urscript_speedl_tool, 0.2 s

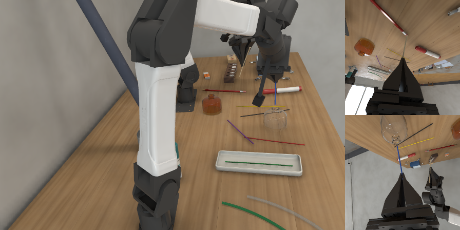R 245 328 774, 34 62 71, -90 1 43, 2. L 208 361 1040, 8 91 -41, 98 0 21, 2. Camera 1276, -6 46 89, 99 13 0

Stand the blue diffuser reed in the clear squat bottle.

speedl(in_tool([0.035, 0.000, 0.027, -0.02, -0.11, 0.03]), a=5) # right
rq_move(255) # right
speedl(in_tool([0.000, 0.000, 0.000, 0.00, 0.00, 0.00]), a=5) # left
rq_move(255) # left
